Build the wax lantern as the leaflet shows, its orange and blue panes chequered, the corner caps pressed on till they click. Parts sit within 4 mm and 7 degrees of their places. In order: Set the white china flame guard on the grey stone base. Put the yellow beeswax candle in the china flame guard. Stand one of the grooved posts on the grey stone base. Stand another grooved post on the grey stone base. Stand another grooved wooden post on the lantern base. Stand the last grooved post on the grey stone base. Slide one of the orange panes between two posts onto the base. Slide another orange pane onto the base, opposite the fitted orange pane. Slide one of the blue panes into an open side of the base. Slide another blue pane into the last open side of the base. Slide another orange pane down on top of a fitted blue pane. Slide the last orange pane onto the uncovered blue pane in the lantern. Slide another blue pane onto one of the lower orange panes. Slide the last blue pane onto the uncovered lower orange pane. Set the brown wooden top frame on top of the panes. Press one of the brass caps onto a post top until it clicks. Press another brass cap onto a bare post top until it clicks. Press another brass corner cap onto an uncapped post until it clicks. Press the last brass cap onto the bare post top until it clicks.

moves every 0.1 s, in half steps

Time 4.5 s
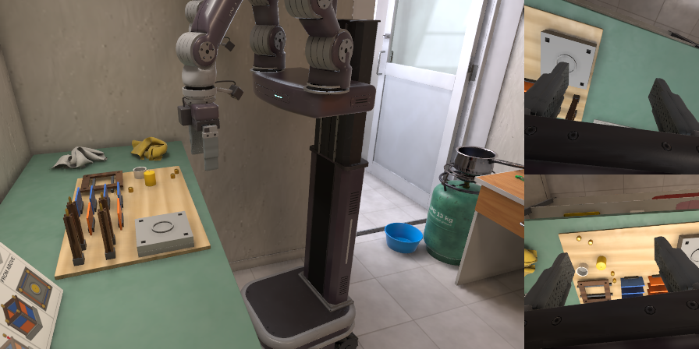C524 R454559538500600500542500409094e484450574 L467574439500600500543500410094e502468472

R501498502 L501498502
B500500498
B499502494
R502500504 B498504487
B497506481
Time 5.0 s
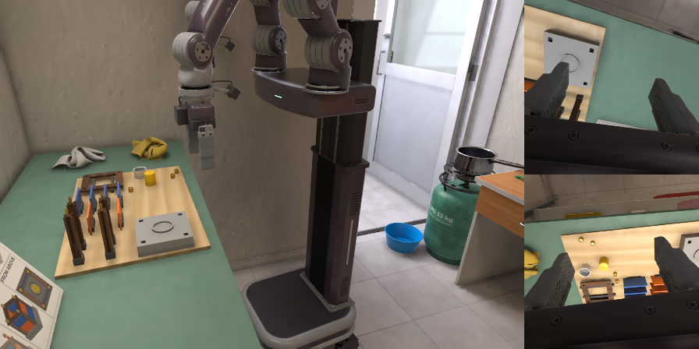C524 R454560540500600500540500408094e485450575 L464574440500600500541500409094e501468473

B497507474
B496509468
R501498502 B495511462
B495512457
B494514451
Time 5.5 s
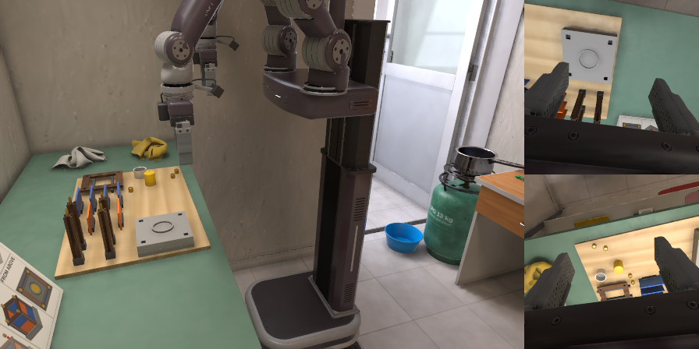C524 R457559548500600500526500404094e492450577 L453574448500600500528500404094e494468474

B493516447
B493517442
B493518437
B492519433
B491521429
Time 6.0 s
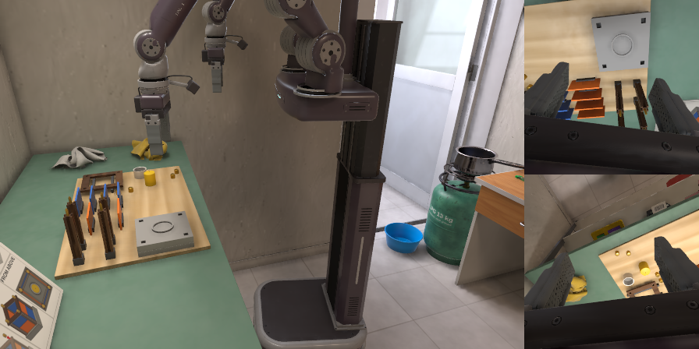C524 R462559559500600500505500400094e504450580 L437574461500600500507500400094e483468479

B491522427
B491522424
B491522422
B491523419
B491524418
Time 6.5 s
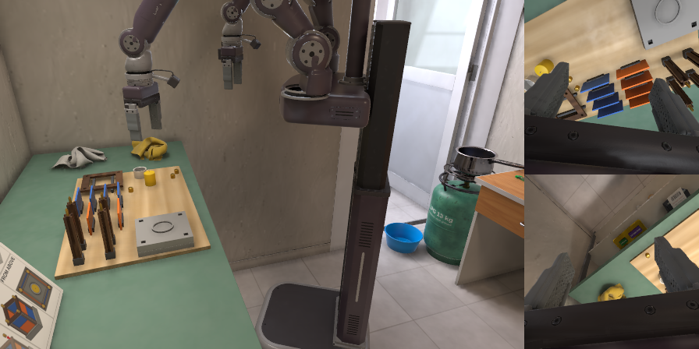C524 R476559573500600500473500404094e520450580 L420574489500600500474500403094e470468489

L503498501 B490524417
B490525416
B490524417
B491524418
B491524420
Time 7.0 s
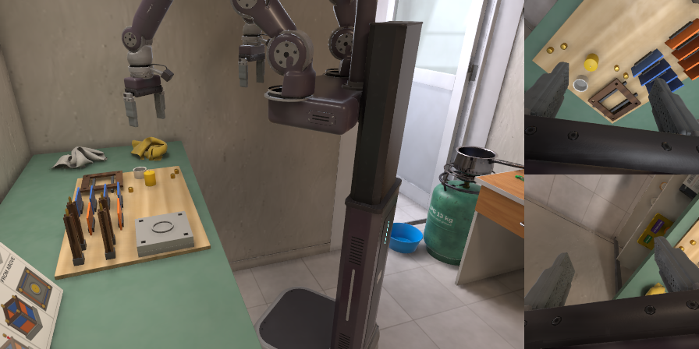C524 R492559581500600500444500417094e537450574 L413574519500600500445500417094e461468504

B491523420
B491522423
B491522426
B491521428
B492520431
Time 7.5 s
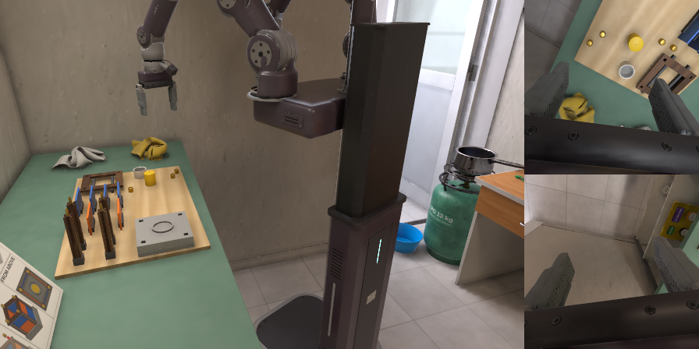C524 R509559583500600500422500437094e550450564 L415574547500600500423500436094e456468519

B493518436
B493517440
B493516444
B493515450
B494513456
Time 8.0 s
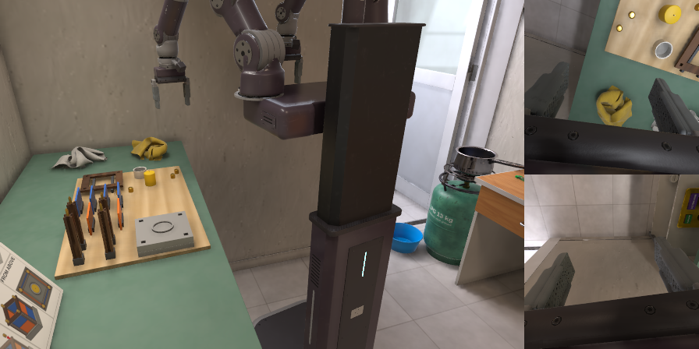C524 R521559583500600500410500455094e557450554 L422574567500600500411500454094e456468531

B495511460
B496510466
B497508472
B497506478
B498504485
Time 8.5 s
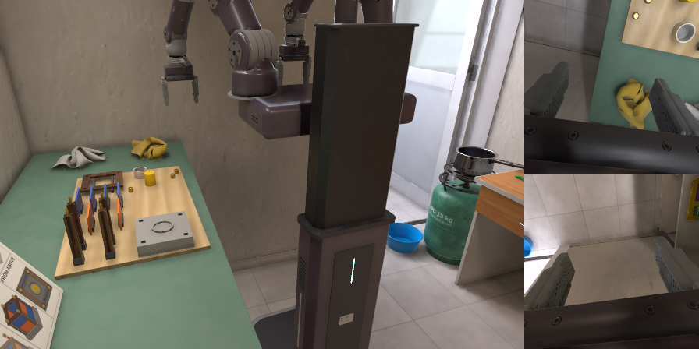C524 R527559581500600500406500466094e560450548 L427575577500600500406500465094e457468538

B499503492
hold
hold
hold
hold
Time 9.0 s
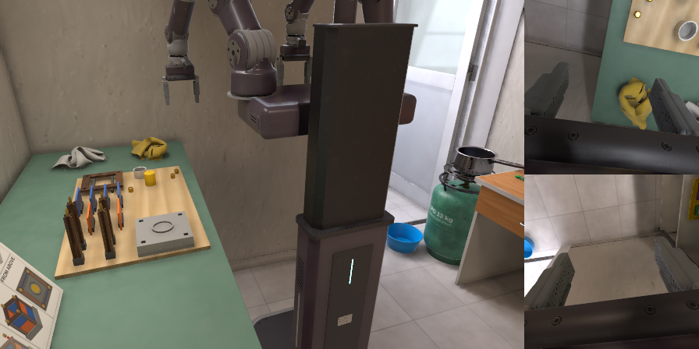C524 R528559581500600500406500467094e560450547 L427574577500600500406500465094e457468539

hold
hold
R502504499 L502502499
R502514499e498516501 L502514499e500518500
R502528499e502532499 L502528499e500532500
R504540498e500542500 L504540498e498540501
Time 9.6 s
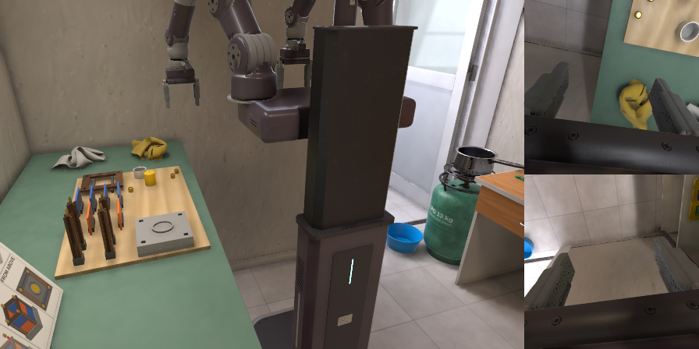C524 R528563581500600500406500467094e560454547 L427578577500600500406500465094e457471539

R504550498e495544507 L504550498e496546504
R501546497e496542504 L502546499e497546504
R501538497e500540500 L501538497e500542500
R502540499e500542500 L501538497e500540500
R504540498e499542503 L502538499e500540500
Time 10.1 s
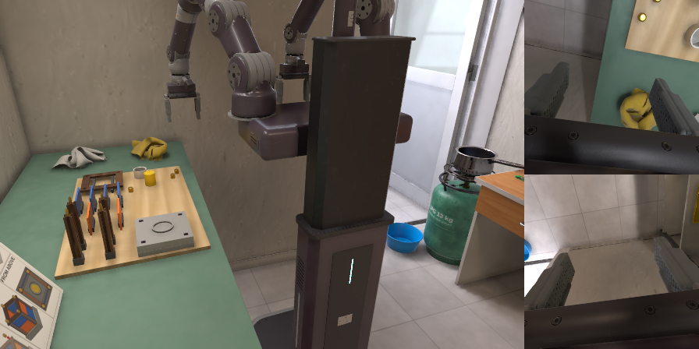C524 R528576581500600500406500467094e559465548 L427591577500600500406500465094e457483539

R504536498e500540500 L502536499e500540500
R502536499e500540500 L502536499e500540500
R502538499e500540500 L504536498e500540500
R502538499e500540500 L504536498e500540500
R502534499e502538499 L502534499e502538499
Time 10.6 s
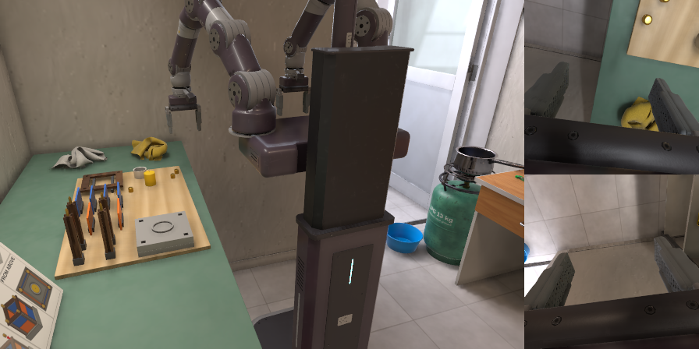C524 R528587581500600500406500467094e559477548 L427602577500600500406500465094e457494539

R502526499e506536495 L502526499e503534496
R503512496 L501512497e503520496
R503502496
hold
R502500499
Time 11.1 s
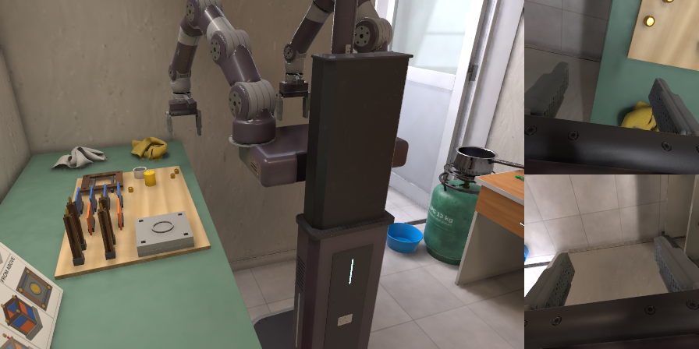C524 R528590581500600500406500467094e560481547 L427605577500600500406500465094e457499539

hold
hold
L501490497500498500500
L497480495500494500500
L480478483500486500500
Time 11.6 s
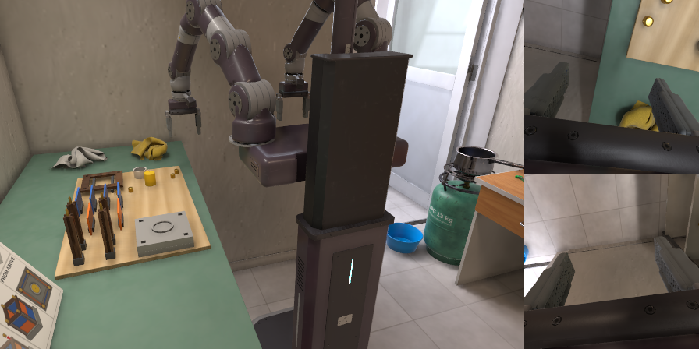C524 R528591581500600500406500467094e560481547 L427604577500600500407500463094e457498538

L459484467500478500497
L440500456500474500500
L430518448500474500500
L425528443500474500500
L425530443499474503497
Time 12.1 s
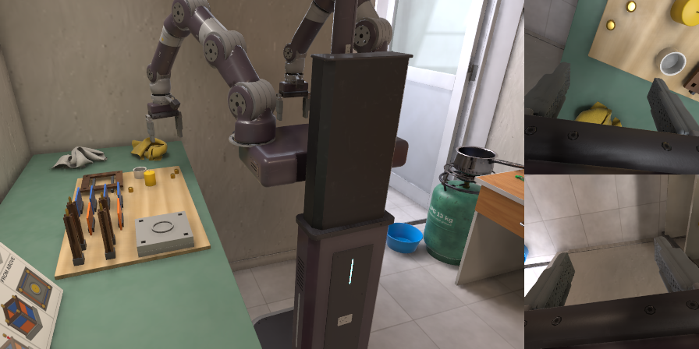C524 R528591581500600500406500467094e560481547 L412605566501600501417501445091e448500532

L428532444499474503500
L428534444499474503500
L432536449499474503500
L442536455500476500500
L460532468500484500500
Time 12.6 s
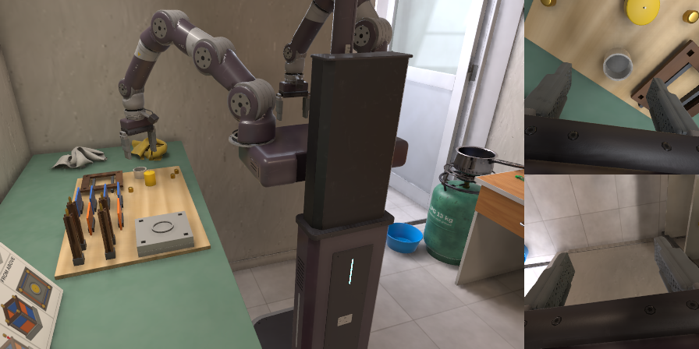C524 R527591581500600500406500467094e560481547 L391615550501600500435501424088e434510526

L480526481499490503500
L494514492
hold
hold
hold
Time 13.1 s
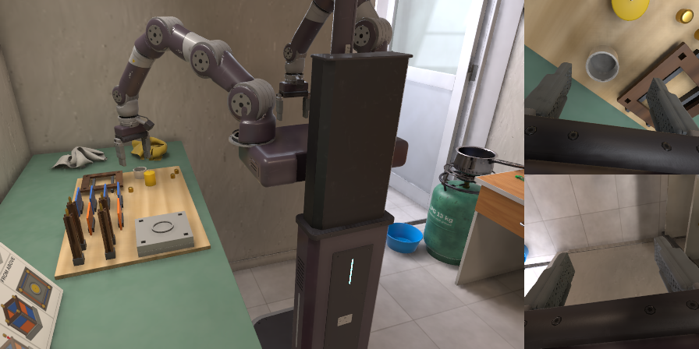C524 R528591581500600500406500467094e560481547 L388619548500600500438500422088e432513525

hold
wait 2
L504496498
hold
hold
L505504502500500500492
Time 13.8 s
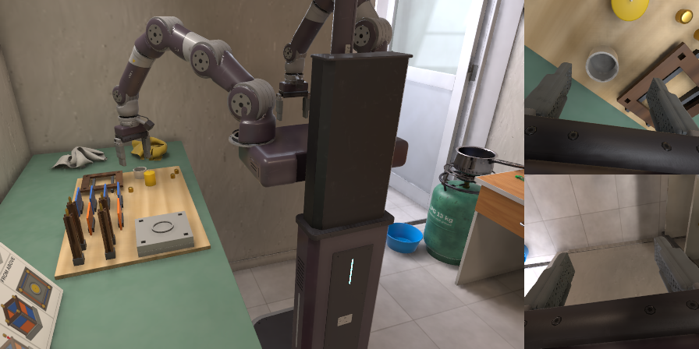C524 R528591581500600500406500467094e560481547 L388619548500600500438500422088e432513525

L507514505500500500475
L508528512
L509538513
L507542510
L505542502
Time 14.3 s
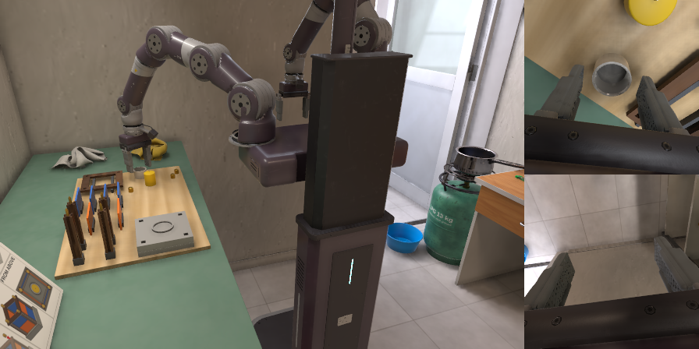C524 R527591581500600500406500467094e560481547 L389629551500600500438500422063e430519528

L504532500
L502518499
L504508498
hold
hold
